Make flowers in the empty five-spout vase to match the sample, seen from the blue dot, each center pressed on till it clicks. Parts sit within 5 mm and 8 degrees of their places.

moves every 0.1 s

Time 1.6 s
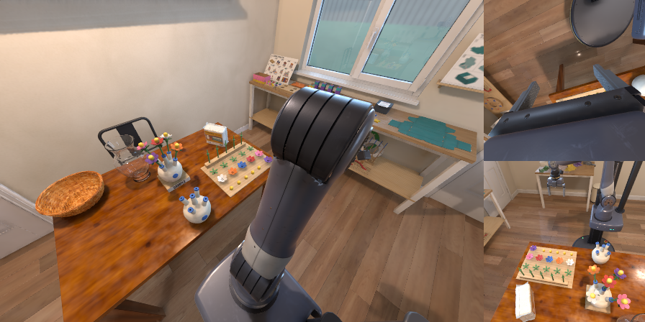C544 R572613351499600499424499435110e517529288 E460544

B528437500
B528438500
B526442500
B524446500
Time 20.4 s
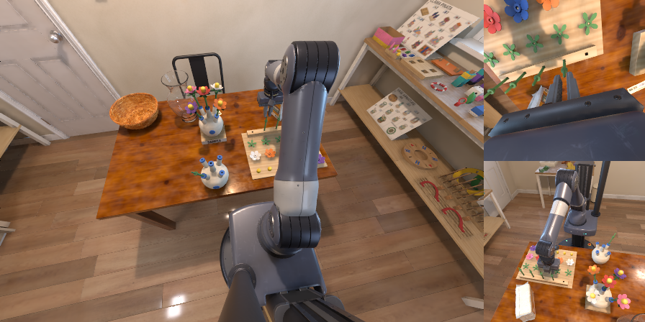C560 R527650402500600500402500482012e528547330 E492560

R500522499
R500520499
R500513499
R500506499
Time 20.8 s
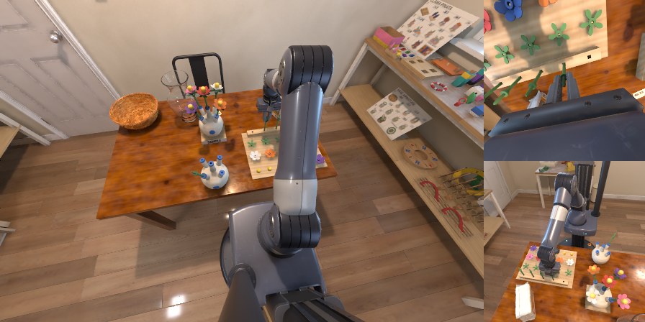C560 R527657402500600499402500482012e528550333 E492560

hold
hold
R501499499500500500488
hold
hold
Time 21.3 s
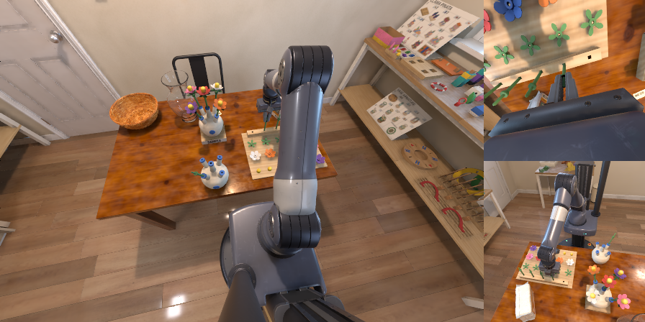C560 R527657402500600499402500482008e528550333 E492560

hold
hold
hold
R500497499
R500492499
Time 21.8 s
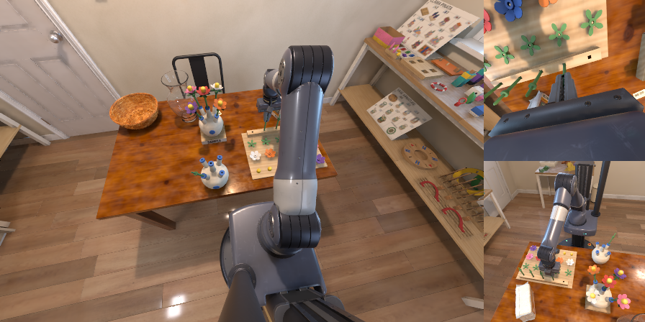C560 R527657402500600499402500482005e528550333 E492560

R500484499
R500475499
R493469494
R480469485498500498500
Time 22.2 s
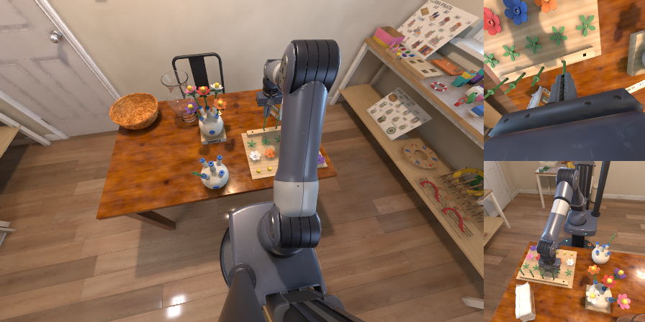C560 R524646400500600499402500482005e528546328 E492560

R468473476497500496500
R461480472497500496500
R458483470497500496500
R458484470497500496500
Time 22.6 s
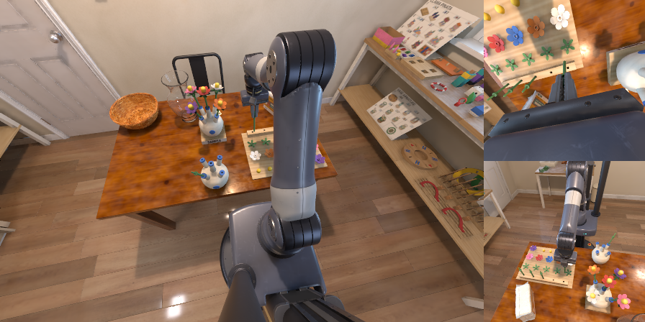C560 R508637389507600495402506482005e520539319 E492560

R458484469497500496500
R458484469497500496500
R458485469496500496500
R457487469496500497500
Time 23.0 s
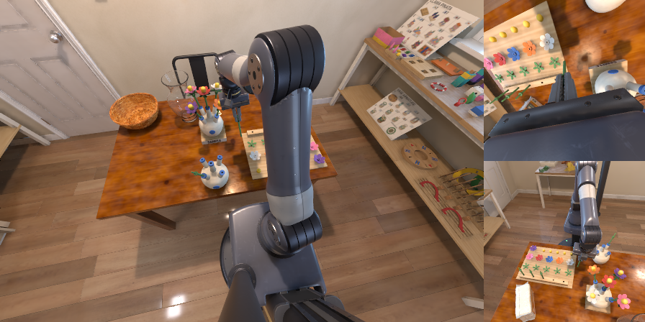C560 R489631375514599491403512481005e512535312 E492560

R458489470497500497500
R458489469497500496500
R457489468496500496500
R457489469496500496500
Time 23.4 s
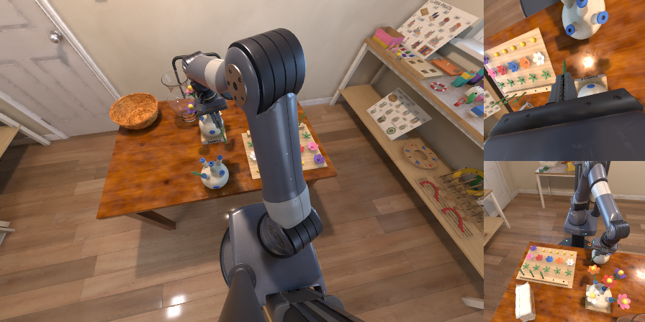C560 R470626362520597486404517480005e503535307 E492560

R457490469497500496500
R457489469497500496500
R460490471497500496500
R463491473497500497500
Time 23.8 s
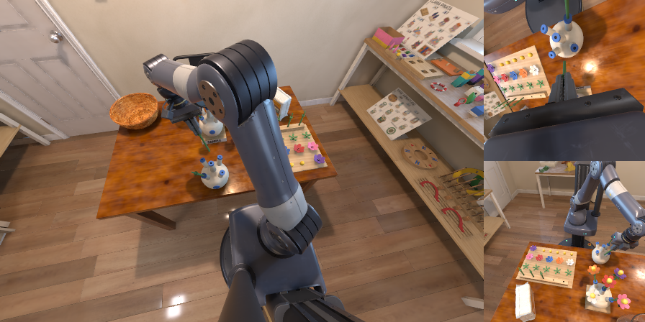C560 R451622349527595482405523479005e494537303 E492560

R471493478497500498500
R481494485498501498500
R490497492
hold
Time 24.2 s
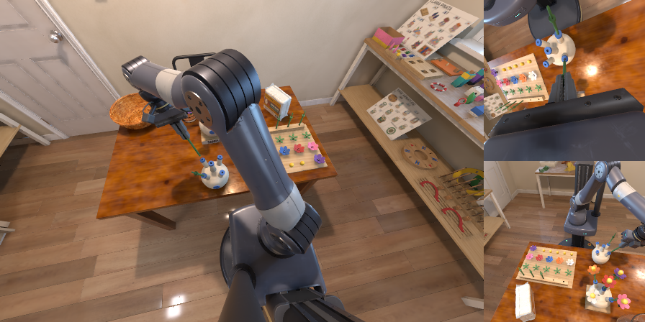C560 R444620343529593480405525480005e488539302 E492560

hold
R502499500
hold
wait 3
R502499500
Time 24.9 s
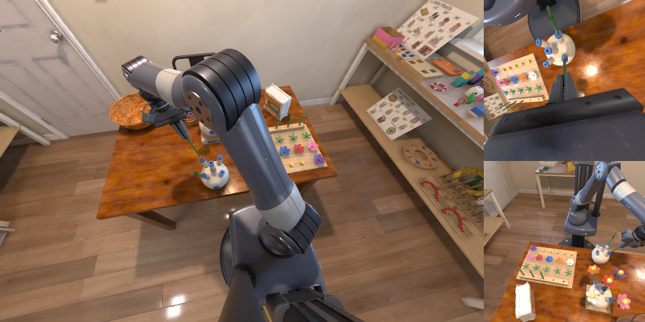C560 R444620343529594480405525480005e488539302 E492560

hold
hold
hold
R501502499
R502505498500499500500
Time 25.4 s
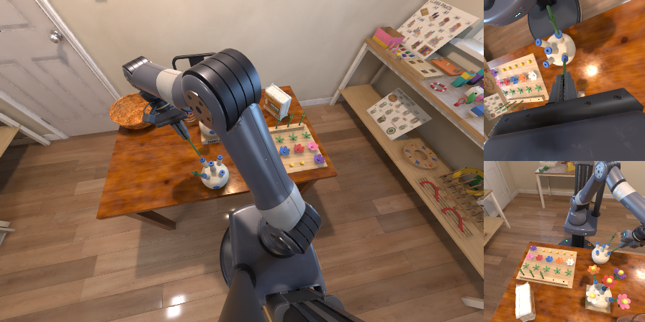C560 R444620343529594480405525480005e488539302 E492560

R503508497
R503510496
R503510497
R503508498
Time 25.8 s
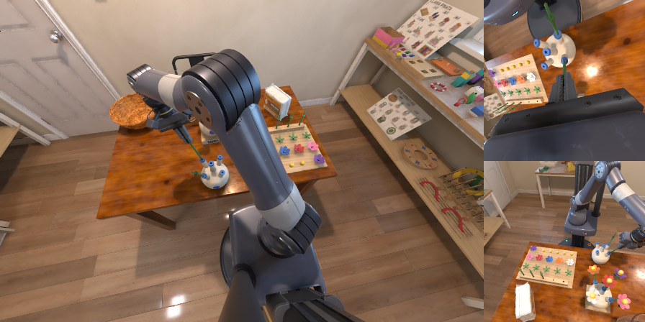C560 R445625342530593480406525479005e488540302 E492560

R505509497
R505512497
R506515497
R506516496
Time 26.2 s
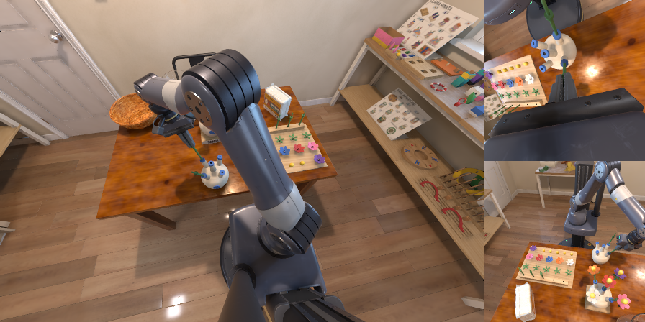C560 R447631341529593480406525479005e488540303 E492560

R506513496
R504509497
hold
R502501499
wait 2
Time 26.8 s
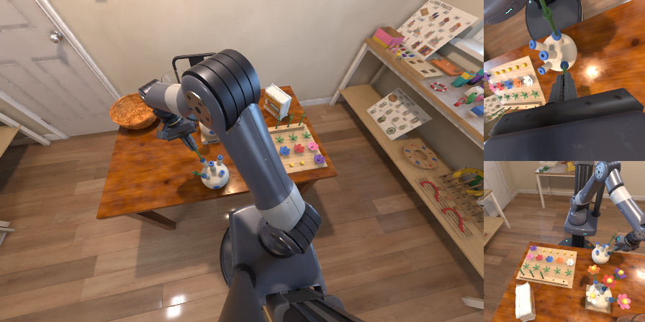C560 R448634340529594480406525479005e488540303 E492560

R501501499500500500511
hold
hold
hold
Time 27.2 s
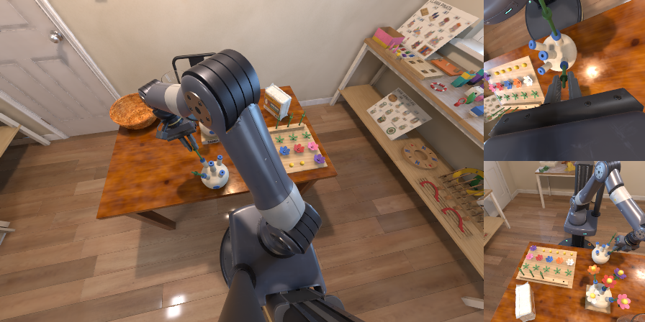C560 R448634340529594480406525479016e488540303 E492560

R501498500
R500495501
R497486503
R494477504
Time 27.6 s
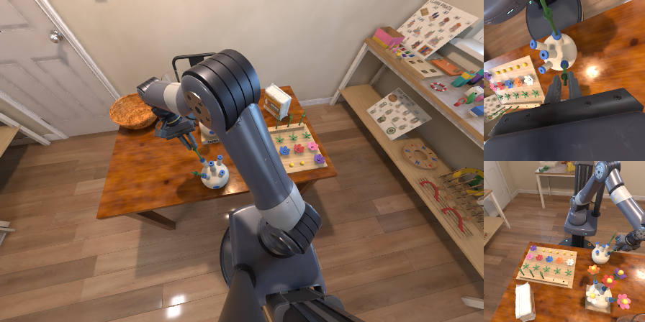C560 R447632341529594480406525479016e488540303 E492560

R502475509500500501508
R519479519501500502500
R534489526502500503500
R543502527503500503500
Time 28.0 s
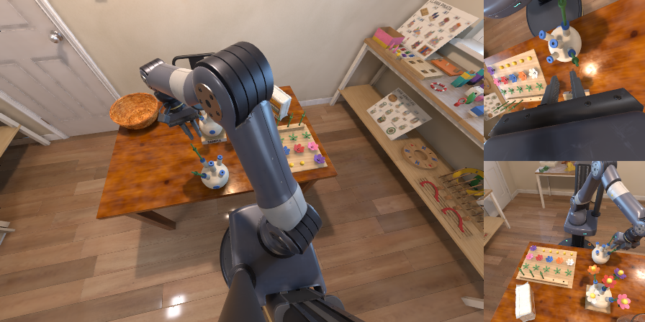C560 R454623349527595482405523479024e494537303 E492560

R546509528503500504500
R546511528503500504500
R547511528503500503500
R547511528503500503500
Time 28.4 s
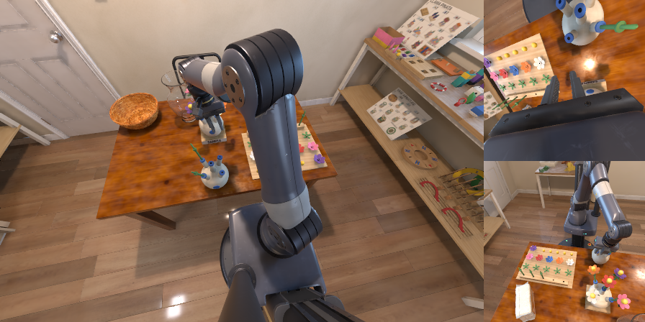C560 R474628361521597485404518480024e504534306 E492560

R546511528503500504500
R546511528503500504500
R547511527503500503500
R547511528503500503500
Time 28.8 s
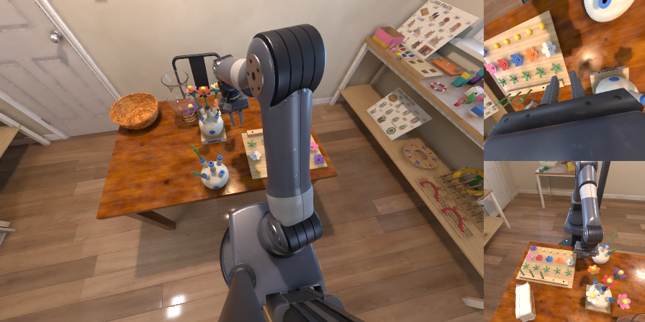C560 R491633372516598488403513481024e512535311 E492560

R547511528503500504500
R547511528503500504500
R547511529504500503500
R546512528503500503500
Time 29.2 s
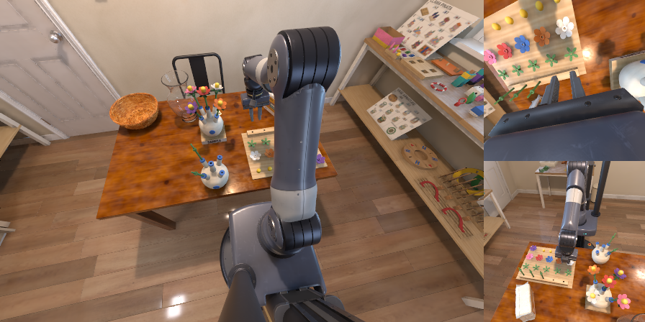C560 R511638385509599492402508482024e521538318 E492560

R547511528503500504500
R547511528503499504500
R544510526503500503500
R542510525503500503500
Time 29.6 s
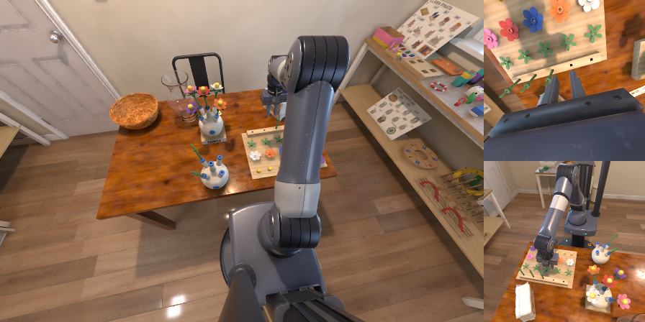C560 R531643397503600496402503481024e531544326 E492560

R534508520503500502500
R523505513502500501500
R512502507501500501500
hold
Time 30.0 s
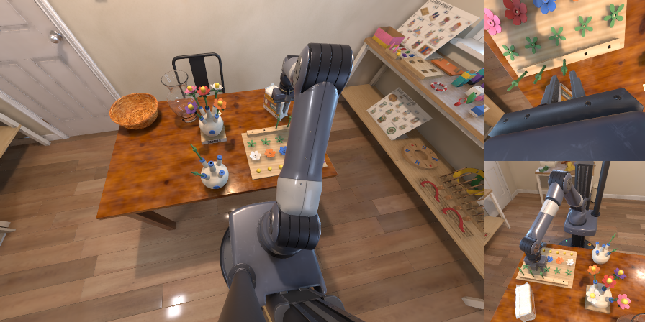C560 R544647405500600499402500481024e536549331 E492560

hold
hold
hold
hold
R499499498
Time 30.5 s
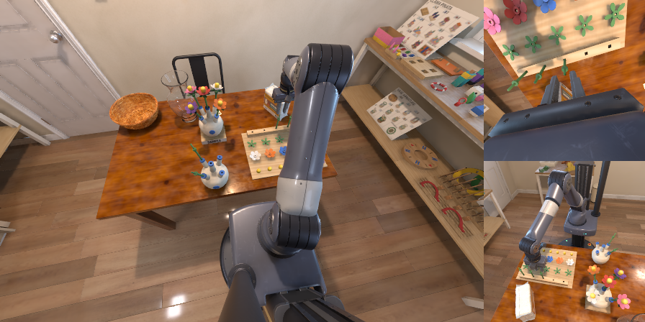C560 R544647406500600499402500481024e536549331 E492560

hold
hold
hold
R500504499500500500488
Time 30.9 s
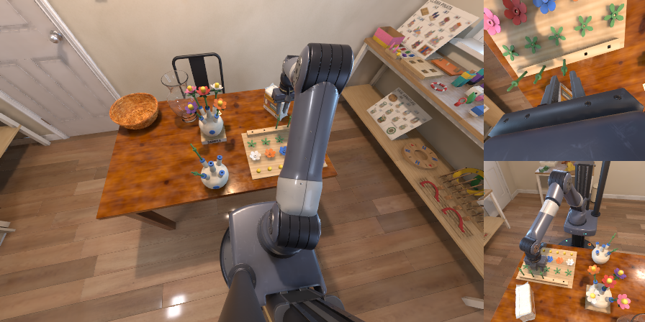C560 R544647405500600499402500481024e536548331 E492560

R500510499
R500518500
R500522500
R500520499
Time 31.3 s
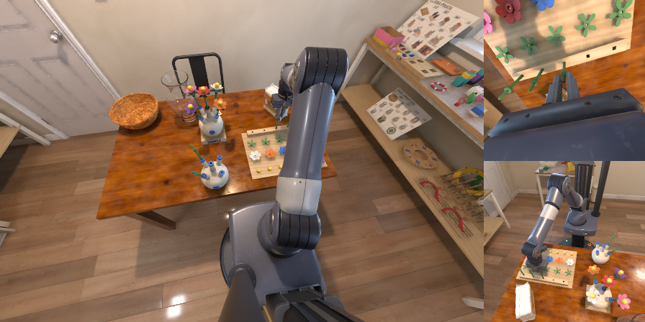C560 R544654405500600499402500481012e536551334 E492560

R500513499
R500506499
hold
hold
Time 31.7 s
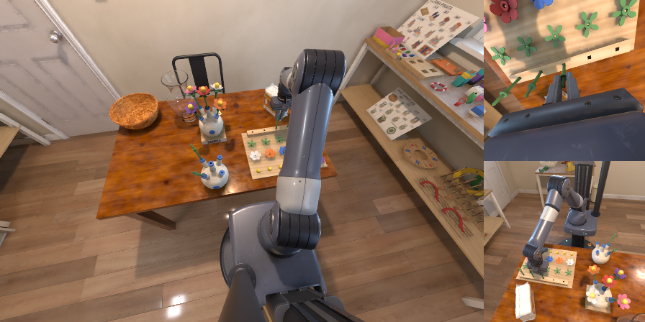C560 R544658405500600499402500481012e537553335 E492560

R501499499500500500488
hold
hold
R500499499
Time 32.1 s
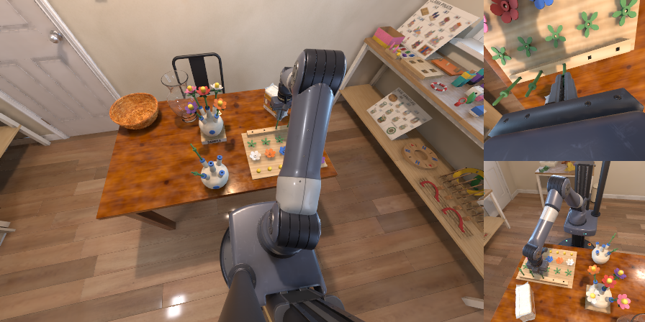C560 R544658405500600499402500481005e537553335 E492560

R500496499
R500492499
R500484499
R500475499
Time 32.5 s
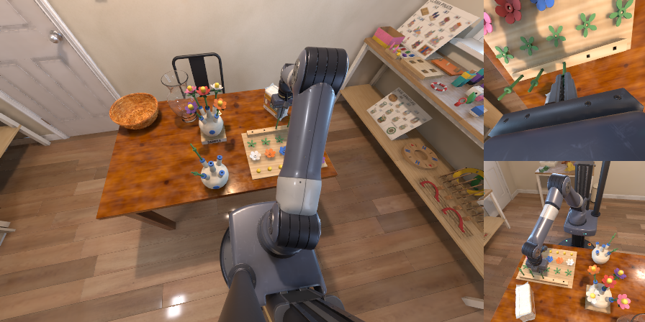C560 R544653405500600499402500481005e536551334 E492560

R494470493
R482470482
R472473472
R466479467
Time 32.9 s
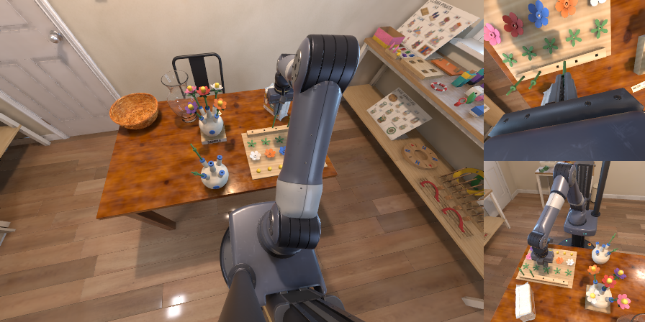C560 R535641397500600500402500481005e533542325 E492560

R463484465
R462485464
R463484464
R463484464
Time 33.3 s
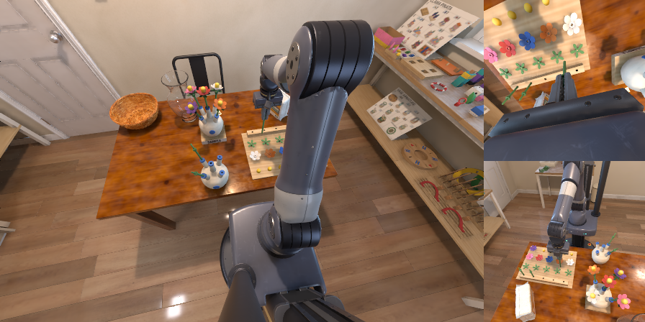C560 R519634382501600500402500481005e526533311 E492560

R463484464
R463484464500500501500
R463484464
R462485464
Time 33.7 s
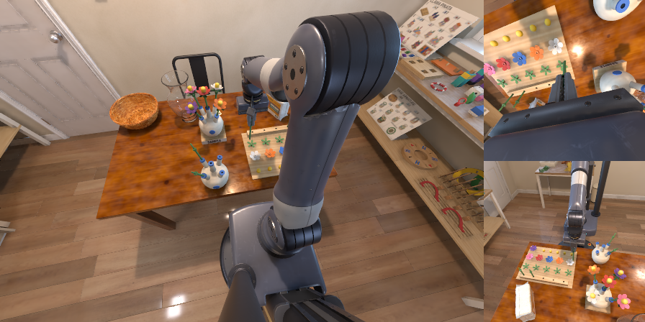C560 R503627366500600500402500482005e522527297 E492560

R463485465
R463484465
R463484464
R463485465
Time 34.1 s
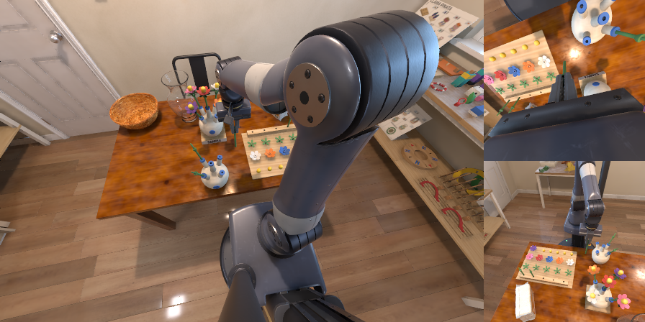C560 R486621350501600500402501482005e521523285 E492560

R463485465
R463484465
R464485466
R467486469
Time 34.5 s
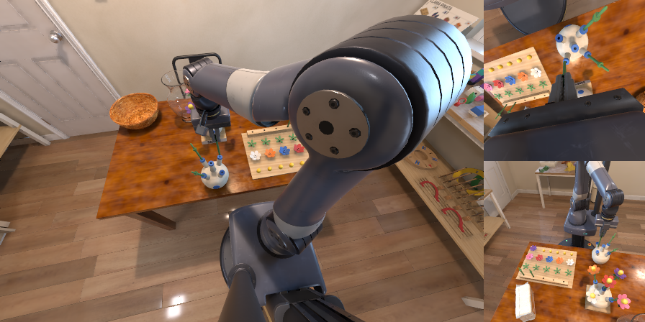C560 R471614336501600500402501481005e521522277 E492560

R474489475
R482492484
R490495492
R497498497
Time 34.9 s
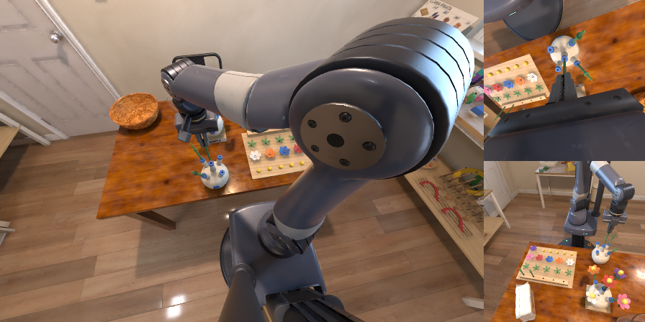C560 R464611329501600500402500481005e521522275 E492560

hold
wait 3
R501500501
R502500501
hold
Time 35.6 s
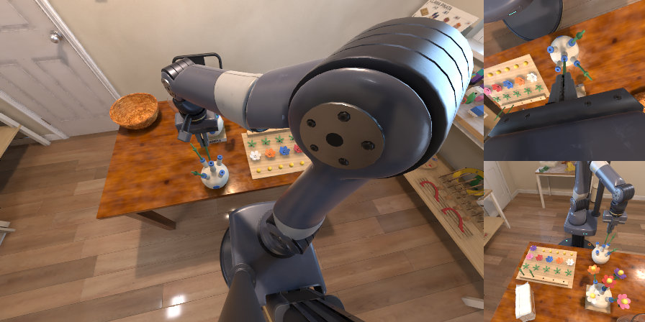C560 R464612330500600500402500481005e521522275 E492560

hold
hold
R500503499
R500506499
R501509499
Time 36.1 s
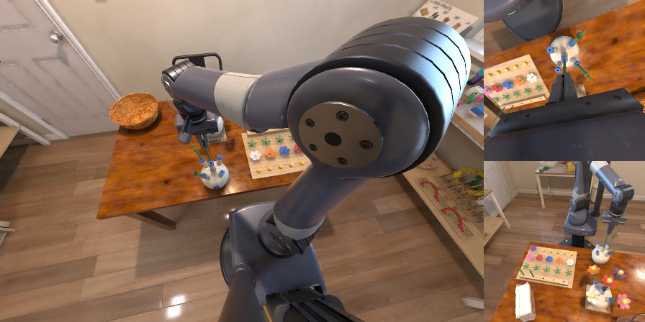C560 R464613329500600500402500481005e520522275 E492560

R501511499
R501511499
R501510500
R501511500
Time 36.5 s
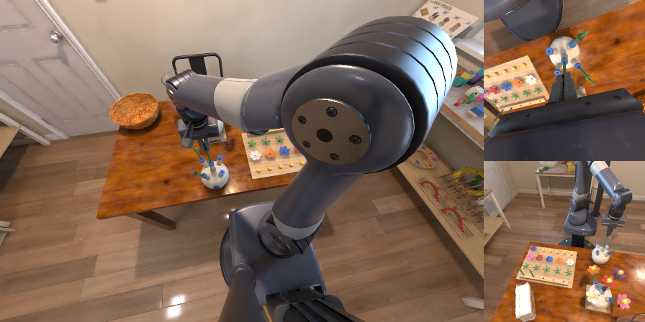C560 R464617329500600500402500481005e519522277 E492560

R501513500
R501516500
R501518500
R501515500
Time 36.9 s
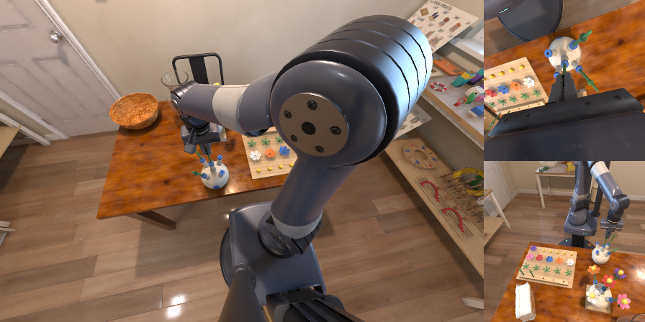C560 R464625329500600500402500481005e517523279 E492560

R501509500
R501504500
hold
hold
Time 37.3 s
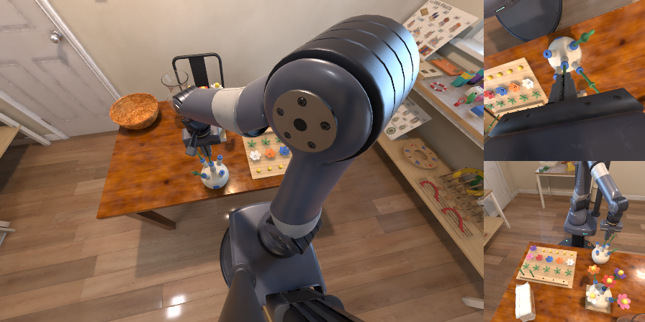C560 R464627329500600500402500481005e516523280 E492560

R501502500500500500511
hold
hold
hold
R501499499
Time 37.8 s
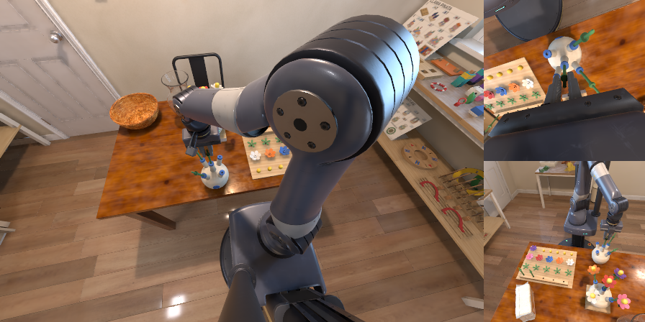C560 R464627329500600500402500481015e516523280 E492560

R501495499
R500486500
R500475500
R509474506500500500508
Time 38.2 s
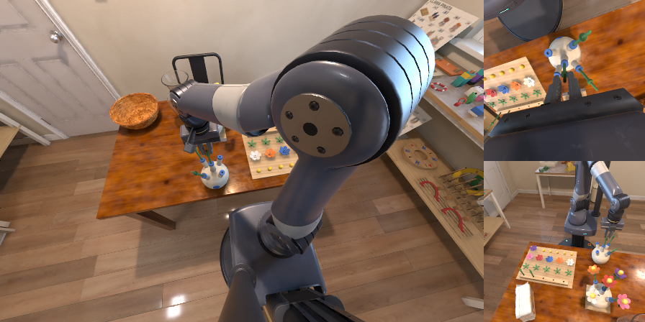C560 R464621329500600500402500481016e518522278 E492560

R523481517
R534493527
R539504531
R541512533
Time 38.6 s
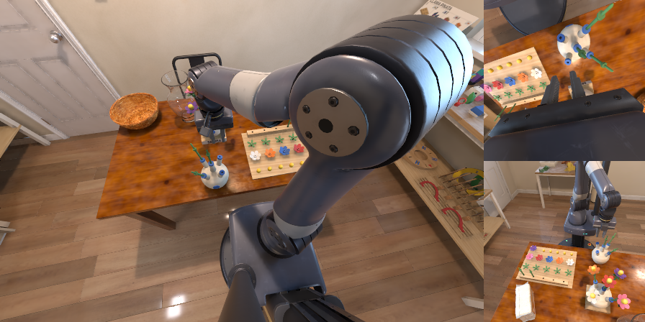C560 R474617338500600500402500482024e521522278 E492560

R542514534
R543514534
R542514533
R541514533
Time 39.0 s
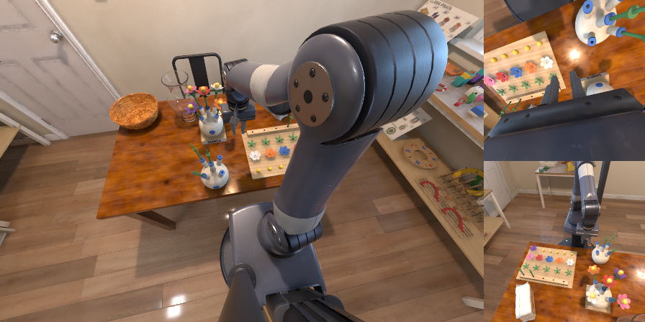C560 R492623352499600499402499482024e522523286 E492560

R542514534
R542514534
R542514533
R542514533
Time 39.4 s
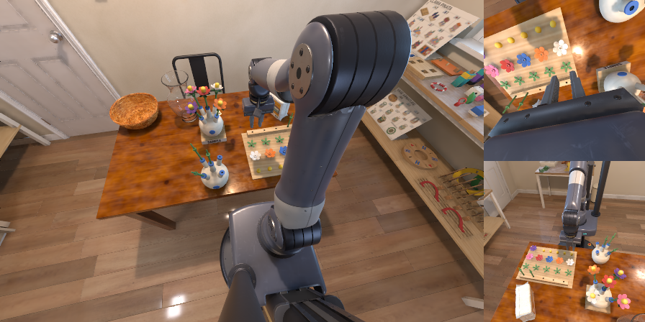C560 R512630368499600499402499482024e524527298 E492560

R542514534
R542514534
R542514533
R541514533
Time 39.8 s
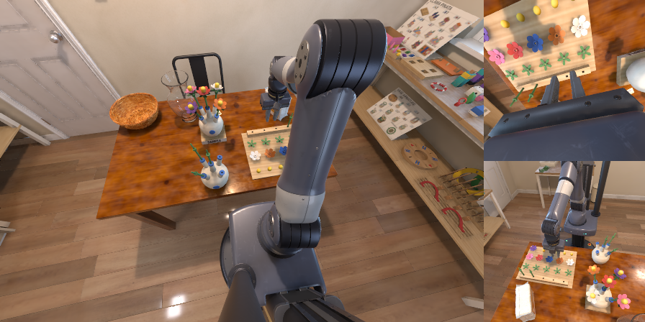C560 R530636383499600499402499482024e530533311 E492560

R541514533
R542514533500500499500
R542513533
R539513531
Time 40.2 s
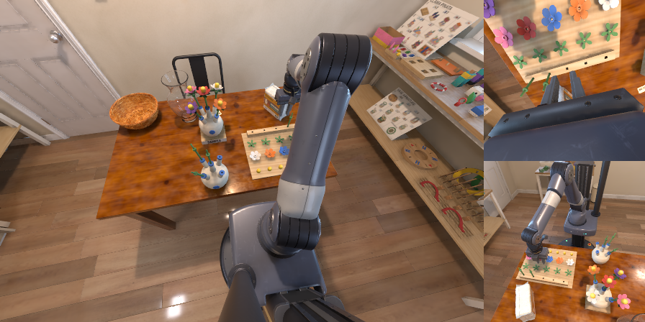C560 R548642398500600499402499481024e538543325 E492560

R536512529
R528509522
R519506515
R510503508
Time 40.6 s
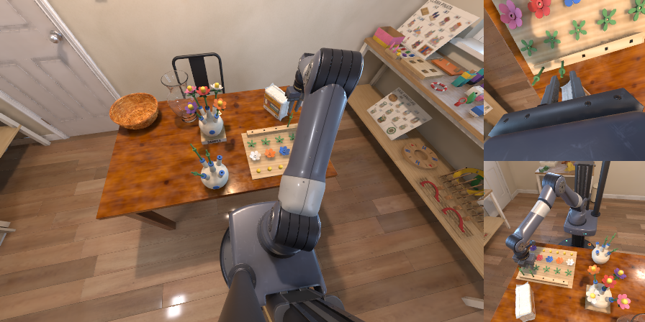C560 R560646408500600499402499481024e544552333 E492560

R504501502
hold
hold
hold
hold
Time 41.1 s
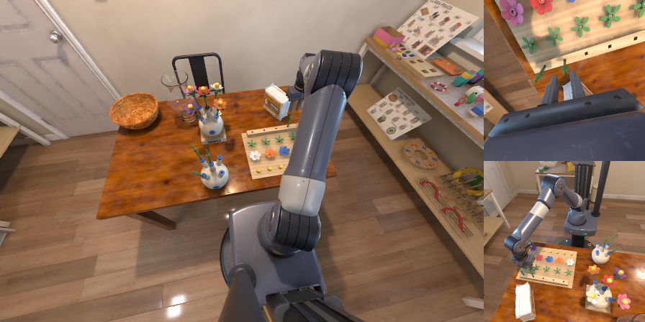C560 R561647409500600499402500481024e545553334 E492560

hold
R499498498
hold
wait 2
R500504499500500500488
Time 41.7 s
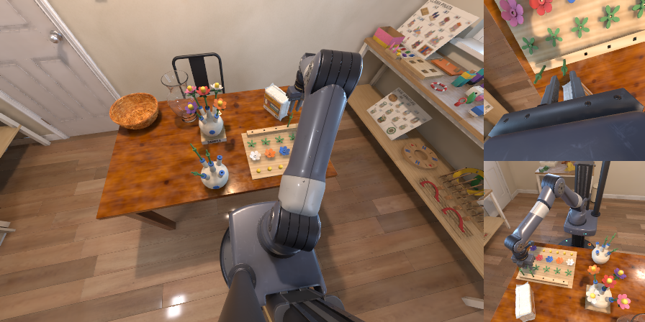C560 R561646409500600499402500481024e544553334 E492560

R499510499
R499518500
R500522500
R500520499
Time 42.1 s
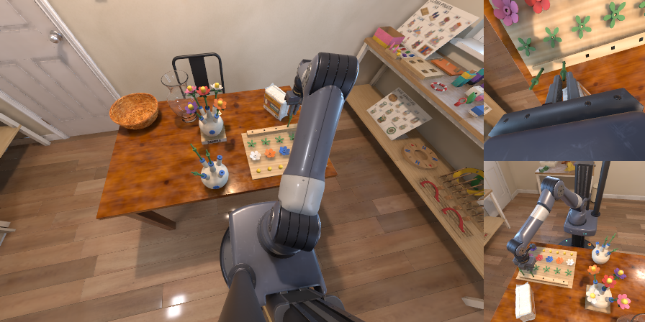C560 R561652409500600499402500481012e545556336 E492560

R500513499
R500506499
hold
hold
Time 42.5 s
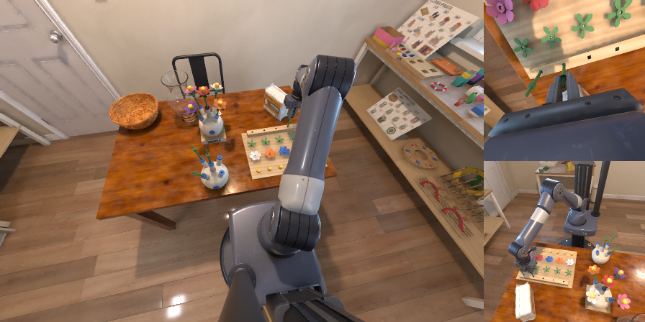C560 R561658409500600499402500481012e545557337 E492560

R500499499501500500488
hold
R500499499500500500500
hold
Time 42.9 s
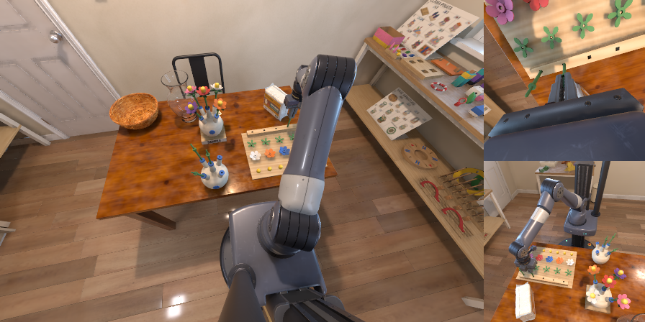C560 R561657409500600500402500481005e545557337 E492560

R500498499
R500494499
R500489499
R500480499
